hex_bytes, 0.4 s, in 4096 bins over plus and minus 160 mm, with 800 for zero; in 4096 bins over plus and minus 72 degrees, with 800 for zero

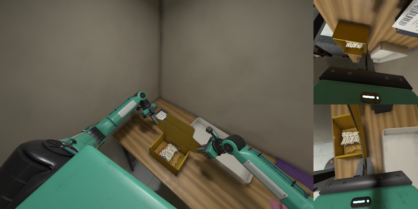R 246 661 339, -40 85 34, 63 -1 78, 8. L 1 663 538, 55 71 -44, 64 -1 77, 3. Base. Camera 842, 0 68 73, 100 0 0

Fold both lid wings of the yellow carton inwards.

7FB7F58017E280681FFF47FF7EF7FC7DB8077E9FFF800800800
